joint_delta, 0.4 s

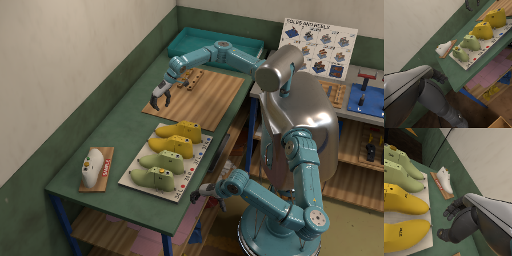R joints 101 56 -82 95 78 -63 21, 604 -275 982, 0 0 -100, 94 34 0, 32, tips 15 23 124, 24 70 125, 6 70 126. L joints 32 79 -3 121 89 -74 4, 449 349 996, 0 0 -100, -87 50 0, 96, tips 15 12 123, 21 -106 124, 4 -106 125. Torso joints 235. Base. Camera 570 1283 2246, -5 -74 -67, -100 10 -3

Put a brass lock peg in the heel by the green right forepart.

R489627513507515502474499t500500500i500500500m500500500 L499501501501499500500500t500500500i500500500m500500500 B500500500
